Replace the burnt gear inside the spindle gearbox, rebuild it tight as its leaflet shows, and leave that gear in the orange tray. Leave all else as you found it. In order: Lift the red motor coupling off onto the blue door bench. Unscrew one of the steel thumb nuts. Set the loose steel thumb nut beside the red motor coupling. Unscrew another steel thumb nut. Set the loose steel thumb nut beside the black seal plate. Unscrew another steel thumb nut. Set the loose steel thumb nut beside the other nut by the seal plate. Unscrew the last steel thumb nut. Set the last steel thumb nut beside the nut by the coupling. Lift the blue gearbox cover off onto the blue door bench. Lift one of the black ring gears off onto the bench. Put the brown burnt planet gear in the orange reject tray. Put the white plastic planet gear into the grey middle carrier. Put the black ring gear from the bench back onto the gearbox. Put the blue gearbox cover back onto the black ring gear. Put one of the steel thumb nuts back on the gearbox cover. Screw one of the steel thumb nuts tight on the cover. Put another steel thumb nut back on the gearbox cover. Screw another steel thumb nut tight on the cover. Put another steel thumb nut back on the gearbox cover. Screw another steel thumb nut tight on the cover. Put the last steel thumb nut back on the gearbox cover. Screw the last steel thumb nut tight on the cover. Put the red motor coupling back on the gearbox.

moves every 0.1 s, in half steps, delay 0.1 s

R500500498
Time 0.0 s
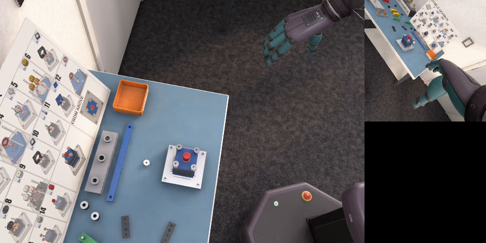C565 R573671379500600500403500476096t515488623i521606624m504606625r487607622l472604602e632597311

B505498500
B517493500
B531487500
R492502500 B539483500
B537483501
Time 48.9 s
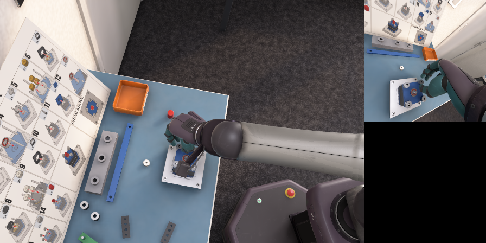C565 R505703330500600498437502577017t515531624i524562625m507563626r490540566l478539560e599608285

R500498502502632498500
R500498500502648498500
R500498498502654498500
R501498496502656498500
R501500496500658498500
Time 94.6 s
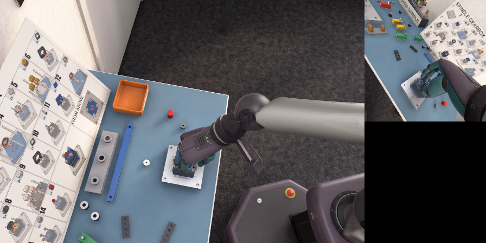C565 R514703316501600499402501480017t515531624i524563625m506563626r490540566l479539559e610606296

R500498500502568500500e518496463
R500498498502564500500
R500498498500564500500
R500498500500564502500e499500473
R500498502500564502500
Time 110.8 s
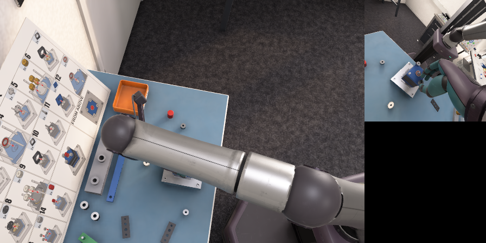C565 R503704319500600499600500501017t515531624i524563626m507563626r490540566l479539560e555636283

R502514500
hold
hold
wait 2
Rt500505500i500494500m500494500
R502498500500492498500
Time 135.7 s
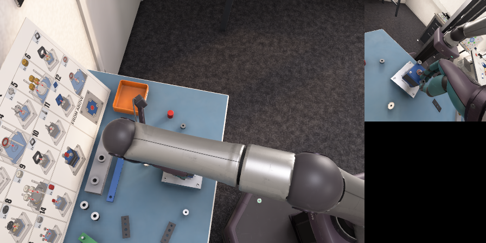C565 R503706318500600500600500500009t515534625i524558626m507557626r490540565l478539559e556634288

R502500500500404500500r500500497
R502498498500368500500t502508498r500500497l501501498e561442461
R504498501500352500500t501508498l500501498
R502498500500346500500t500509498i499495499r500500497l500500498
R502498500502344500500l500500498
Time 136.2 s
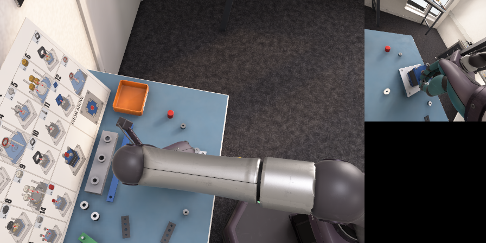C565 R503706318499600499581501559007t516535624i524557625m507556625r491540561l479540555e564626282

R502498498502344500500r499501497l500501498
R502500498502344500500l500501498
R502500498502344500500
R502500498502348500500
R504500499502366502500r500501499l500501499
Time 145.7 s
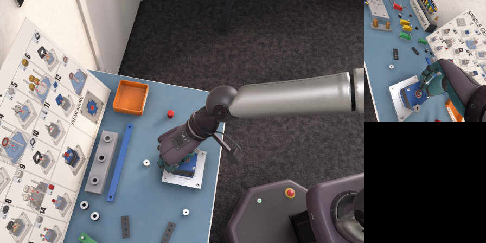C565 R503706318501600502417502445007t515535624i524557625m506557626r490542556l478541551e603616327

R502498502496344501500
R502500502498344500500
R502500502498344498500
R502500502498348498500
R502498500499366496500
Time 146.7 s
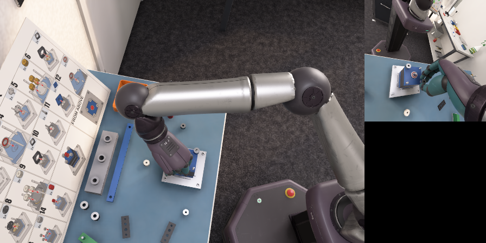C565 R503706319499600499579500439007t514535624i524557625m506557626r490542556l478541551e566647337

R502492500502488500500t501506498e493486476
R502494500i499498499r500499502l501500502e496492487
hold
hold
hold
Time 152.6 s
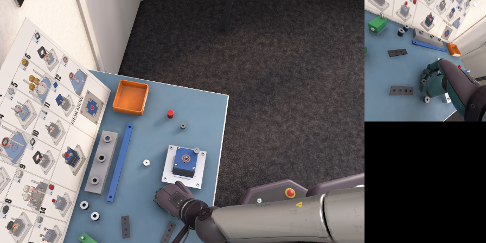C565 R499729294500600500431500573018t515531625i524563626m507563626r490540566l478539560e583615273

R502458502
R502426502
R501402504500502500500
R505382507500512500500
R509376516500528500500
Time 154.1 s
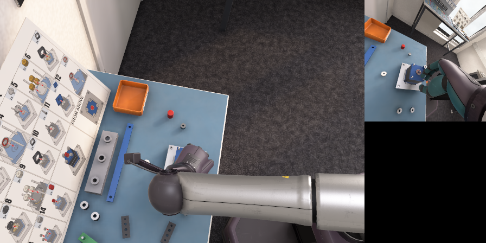C565 R509701314499600499558501581018t515531625i524563626m507563626r490540566l478539560e577618276

R536502566500630498500e433546552
R534500564500622498500
R525500548500588498500
hold
R506500509500518500500
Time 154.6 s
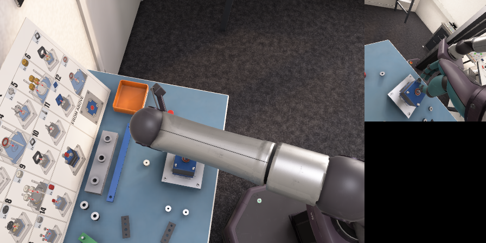C565 R516701327500600500600500509018t515531625i524563626m507563626r490540566l478539560e564626284

hold
hold
hold
hold
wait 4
R502512498
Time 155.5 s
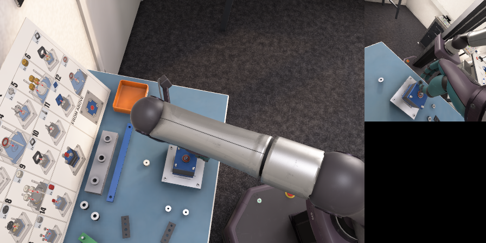C565 R516701328500600500600500501018t515531625i524563626m507563626r490540566l478539560e563627286

R502526498500502500500
R502530498
R502524498
R502514500
hold
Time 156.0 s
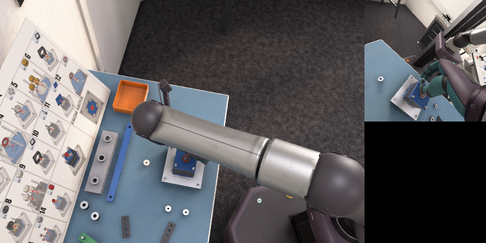C565 R516706328500600500600500500018t515531625i524563626m507563626r490540566l478539560e562628285

hold
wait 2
Rt500506500i500494500m500494500
hold
Rt500506499i500493499m500493499
Rt500501499i500493499m499498499
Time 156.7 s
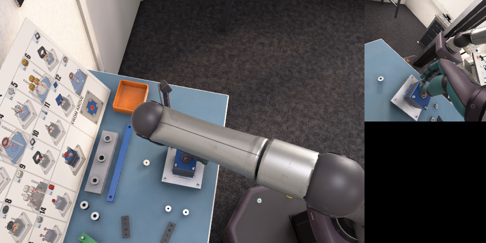C565 R516706328500600500600500500011t515534625i524559626m507560626r490540566l478539560e562628285

Rt501505498i499497499m499497498
Rt501509498i499497499m499495498r500500498l501500498
Rt501511498r500500497
Rt501508498l501500497
R504500499500474500500r500500497
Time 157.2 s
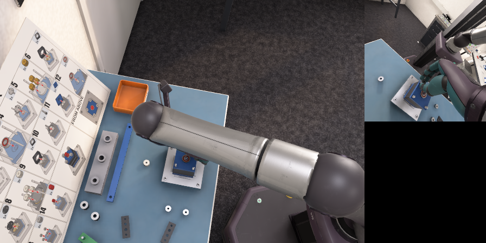C565 R516707328500600500600500500008t515535625i524556626m506558626r490540564l479539558e562628285

R504500499500428500500r500500497l500500498
R504500499500384500500l500500498
R502500498500358500500t500509498r500501497l500500498
R502498498500346500500i499497499l500501498
R502498498500344500500t499511497i499496499r500501498l500501498
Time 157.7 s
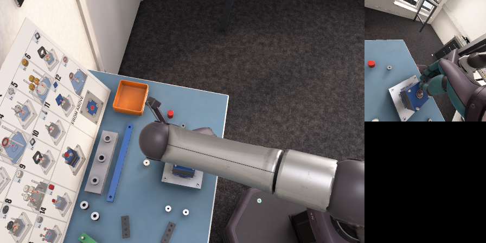C565 R516707328499600500587501549007t516534625i524556626m506557625r490540561l479539555e570622281

R504498499502342500500t498510497r500501498l501501498
R504500499502344500500r500501498l500501498
R504500499502344500500r500501498
R504500499500348500500
R506500499502360502500
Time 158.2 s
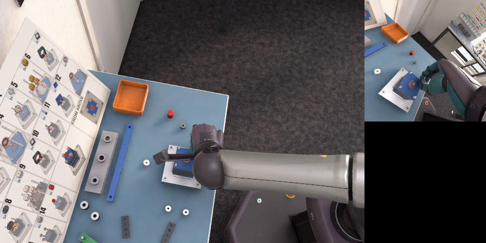C565 R516707328500600499496501600007t516535625i524556626m506557625r490542557l478541552e594609282

R506500501502386502500r499501499l500501499
R506500501502410502500
R504500501500426502500
R504500503500432502500e524496531
R504500503500436502500
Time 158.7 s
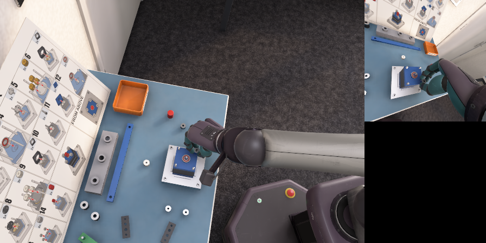C565 R517707327501600499425501566006t515536624i524557626m506558626r489543556l478542551e609606288

R503500505500438502500t498508498i499494498e516500542
R504500503500438502500
R504500503500438502500
R502500502500438502500
R502500502500430502500
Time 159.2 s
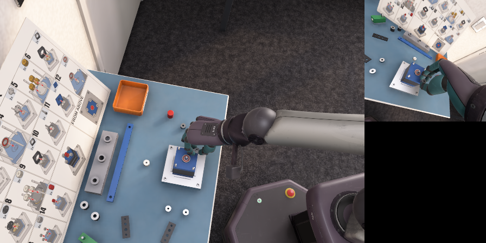C565 R517707328501600500404501528006t515537625i525557626m506559626r489543556l478542551e612606295

R502500502498416502500
R502500502498402502500
R500500502498384502500e471528604
R500500502498366502500
R500498502496354501500
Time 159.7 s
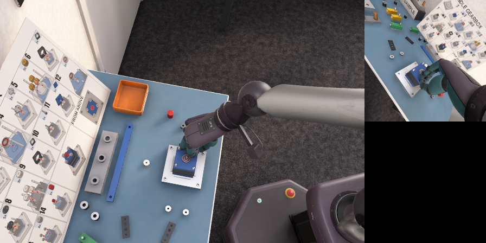C565 R517707328501600501405501468006t514536625i524556626m506559626r489543556l478542551e609608307

R501498504496348501500
R501500504496346501500
R502500502498344502500
R500500502498344500500
R500500500498344498500
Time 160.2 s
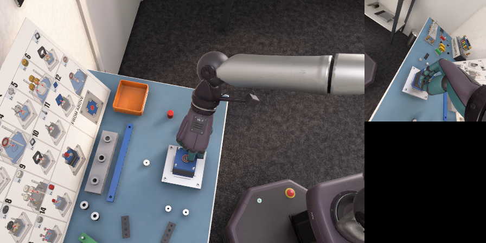C565 R517706328499600500482500402006t514535625i524556626m506558626r489543556l478542551e595621330

R500500500500344498500
R500500500500346498500
R500498500500378498500
R500498498500424498500i499496498
R502498498500464498500t500504499i499498499m500498499
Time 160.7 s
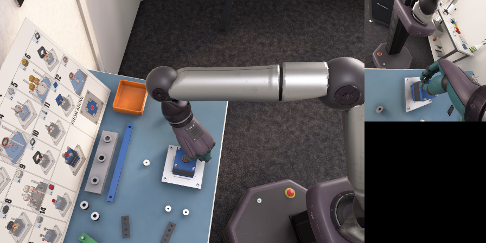C565 R516707328499600500577501436006t514535625i524556626m506558626r489543556l478542551e577633334

R502498498500486498500t500499500i500501500m500501500
R502488498500510498500t500497500i500503500m500503500
R502476498500536500500t500496500i500504500m500505500
R502474500500576500500t500495500i500506500m500506500r500498502l500499501
R504482501500612500500t501497500m500502500r500499504l501498504
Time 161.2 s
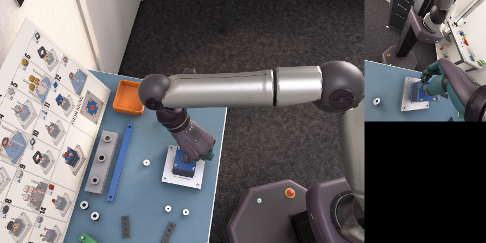C565 R516705328500600500582500443012t514533625i524559625m506561626r489543556l478542551e576633333

R504490501498638500500t501499500i500503500l501497505
R502494500498652500500r500499506l500499504
R502496498498658500500t500501500i499499500l500500503
R502498498498658500500r500499505l500500503
R502498498500658500500t500501499r500500502l501500502
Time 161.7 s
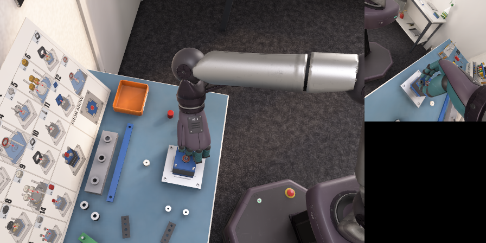C565 R516703328500600500506500400018t515530625i524563626m506563626r490540563l478540556e591624332

R502498500500658502500r500500502
R502498502500660502500l501500501
R504500503500658502500
R505498503502642502500
R504498501502616502500l500499501
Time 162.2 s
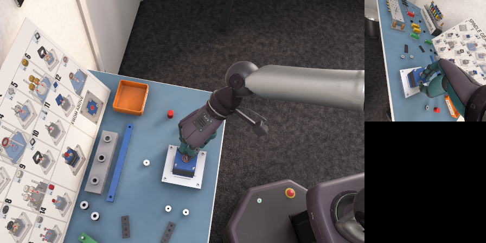C565 R516703328501600499413501451016t515531624i523562626m506563626r490540566l479540559e608609312

R504498501502596502500
R502498500502584500500
R500498500502576500500
R498496498502570502500
R500498498502566502500e497498463
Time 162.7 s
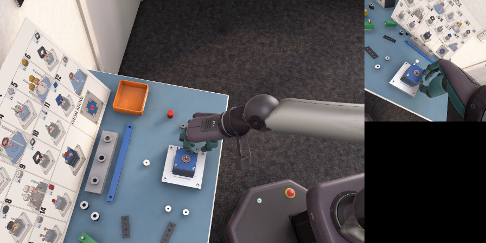C565 R517703328501600499402501521016t515531624i523562626m506563626r490540566l478539560e613606296

R500496500500566502500
R500498500500568500500e486500469
R500498502500578500500
R500498502502586500500e465504471
R500496502504594501500
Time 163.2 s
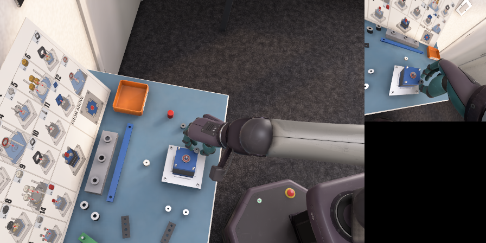C565 R517703328501600498423502564016t515531624i523562626m506563626r490540566l478539560e611605289

R500496502504610501500
R500498502502630498500
R500498502502646498500
R500500500500654498500
R502500498500658498500
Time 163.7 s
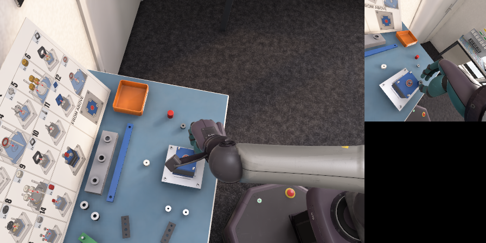C565 R516703328500600499492501600016t515531624i523562626m506563626r490540566l478539560e597608283

R503502496498658498500
R503502496498658498500e374570510
R503502496498656498500
R500512498496638497500
R500524498496612499500
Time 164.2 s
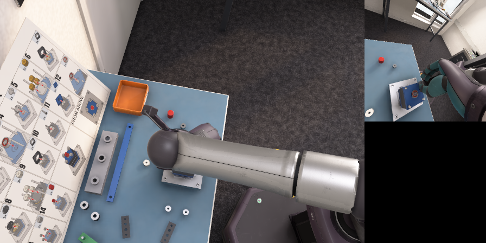C565 R516702328499600501586500551016t515531624i523562626m506563626r490540566l478539560e572620281

R500526498496574499500
R502518498496540499500
hold
hold
hold
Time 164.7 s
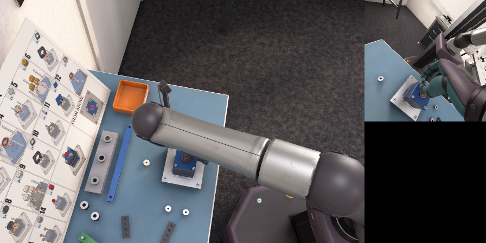C565 R516706328500600500600500501016t515531624i523562626m506563626r490540566l478539560e562627286

hold
hold
Rt500504500i500494500m501494500
R502500500500492502500
R502500500500452502500t500504500i500494499m500494499
R502500498500406502500t500499500m500496499
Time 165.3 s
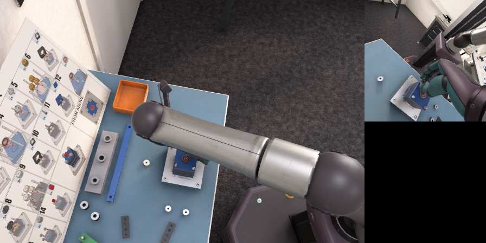C565 R516706328500600500600500501011t515533624i523558626m507559626r490540566l478539560e562627286

R502500498500368500500t501504499l501500499
R500500498502352500500t501509497i499497499m500496498r500500497l501500497e593436474
R500498500502346500500t501510497m500498499
R500498500502344500500t500510497i499496499
R502498498502344500500m500498499r500500497l501501497
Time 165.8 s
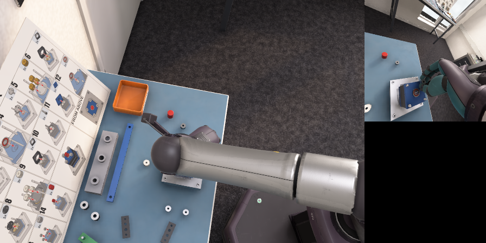C565 R517707328500600499566501575008t516534624i523557625m506556625r490540564l479539557e576617281

R502498498502344500500
R503498496502346502500r500500497
R503498496500352502500t499508498r500501497l500500498
R504498499502374502500
R504498499502400502500i499494498m499496498r500501497l500500498
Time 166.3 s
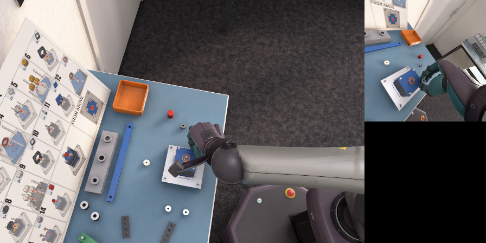C565 R517707328501600499464501593007t516535624i524557626m507557625r490540560l479540554e601607285

R504498499502420502500
R502498500500430502500
R502498502500434502500m500496499r500501499l500501499e522498531
R502498502500438502500
R502498502500438502500
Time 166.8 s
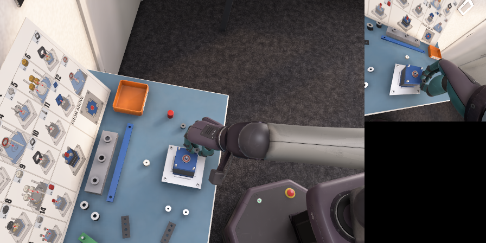C565 R517707328501600500416501555007t515535624i524557626m506557625r490541557l479540552e610605289

R502498502500438502500r500501499l500501499e510502543
R502498502500438502500
R502498502498436502500
R502498502498424502500
R502498502498410502500
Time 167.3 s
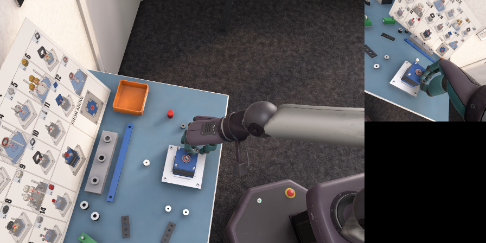C565 R517707328500600501401500514007t515535624i524557626m506557625r490542556l478542551e612606298

R500498502498394502500
R500498500498376502500
R500498502498360502500
R502498502498350502500
R502498502498346500500
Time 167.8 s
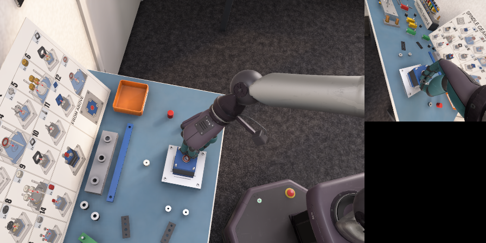C565 R517706328500600501419501442007t515534624i524556625m506556625r490542556l478542551e606611315

R502498502498344500500
R502500502498344498500
R502500502498346498500
R500498502500346498500
R500498502500346498500
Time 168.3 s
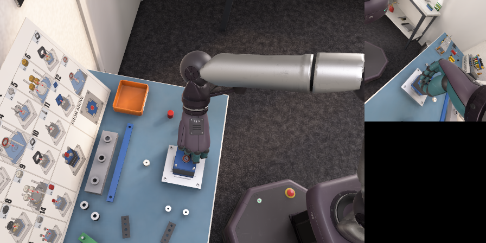C565 R517706328499600500515500401007t515534624i524556625m506556625r490542556l478542551e589625333

R500498502500358498500
R500498500501400496500
R500498500503446496500t500505498i499497499m500498499
R502498500502476498500t500501500i500499500m500499500
R502494500502496498500t500498500i500501500m500502500
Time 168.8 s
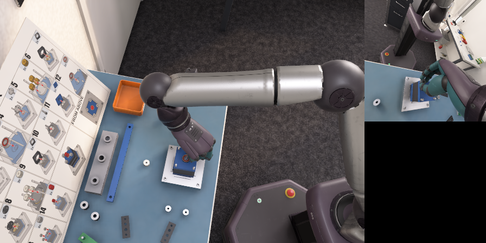C565 R516706328499600499584500446007t515534624i524557626m506556625r490542556l478542551e576633333

R502482498500522500500t500496500i500503500m500504500
R502472498500556500500t500496500i500504500
R502476500500596500500t500498500
R502486500500628500500i500503500m500503500r500499502l500499501
R502494498500646500500t500501500r500497503l501497503
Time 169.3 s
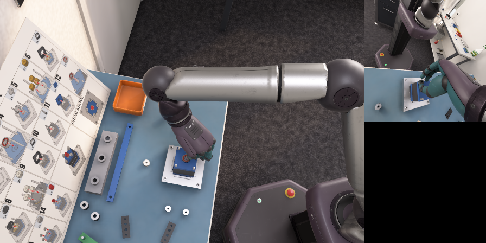C565 R516703328499600500570500429016t515530624i524561626m506560626r490542556l478542551e579631333

R502496498498654500500r500499506l501498505
R502496498498658500500r500499504
R502498500498660500500r500500503
R502498500498660500500r500500502l500501503
R504500501500658502500r500500502
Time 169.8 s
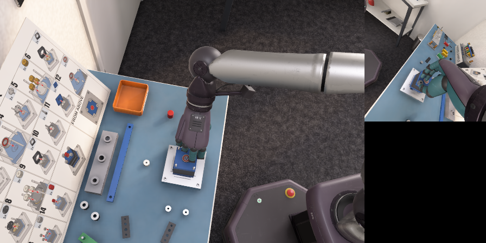C565 R516703328500600500473500404017t515531624i524563626m506563626r490540562l479539556e597619328

R504500501500658502500r500500502
R506500501502652502500r500500502l500500501
R504498503500630502500r500500502
R504498501502606502500l500499501
R502498500502588502500
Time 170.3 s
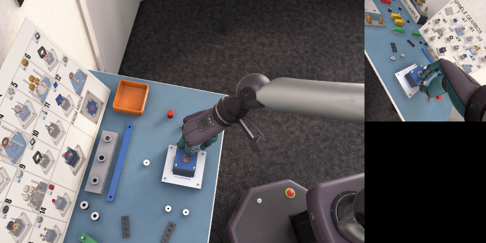C565 R516703328501600499402501478017t515531624i524563626m506563626r490540565l478540558e610607304

R502498500502580500500
R500498498502574500500
R500498498502568500500
R498496500500566502500e494498466
R500496500500566502500
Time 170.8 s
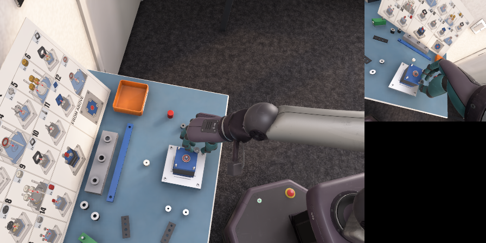C565 R517703328501600499406501535017t515531624i524563626m506563626r490540566l478539559e613605293

R500498500500572502500e482502470
R500498502502582500500
R500498502502590500500
R499496504502602500500
R500498502502620500500
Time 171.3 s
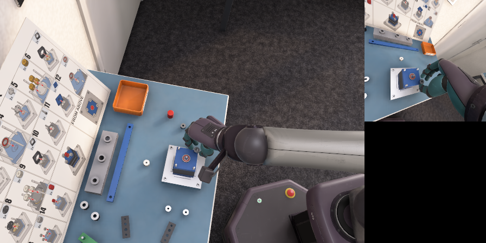C565 R517703328500600499436501577017t515531624i524563626m506563626r490540566l478539559e609606288

R500498502502638498500e392526466
R500500500502650498500
R500500498500656498500
R503500496500658498500
R503500496498658498500
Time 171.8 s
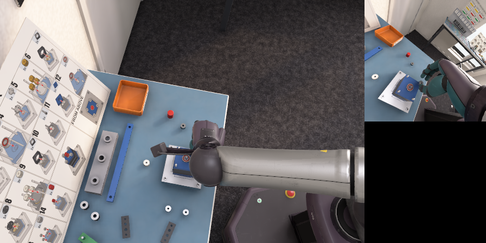C565 R516703328499600500525501597017t515531624i524563626m506563626r490540566l478539559e589611282

R503502496498658498500
R500506498496650497500e398568533
R500518498496626499500
R500526498496594499500
R502524498496556499500
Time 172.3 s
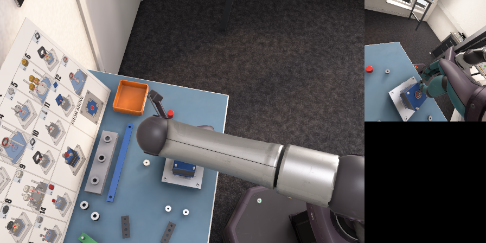C565 R516703328499600502597500524017t515531624i524563626m506563626r490540566l478539559e567624284

hold
R502504500
hold
hold
hold
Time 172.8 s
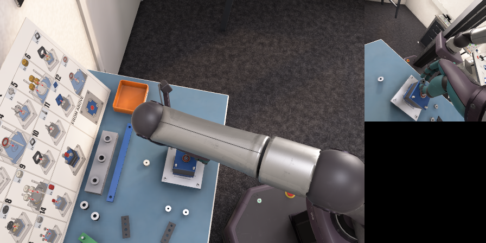C565 R516706328500600500600500500017t515531624i524563626m506563626r490540566l478539559e563627287

Rt500502500i500496500m500497500
R502500500498492500500t500505500i500494500m500495500
R502500500500452500500i500494500m500495500
R502500498500404502500t500504500i500493500m500494500
R503500496500368502500t500499500m500499500
R503498496500352500500t500505499i499497499m500498499
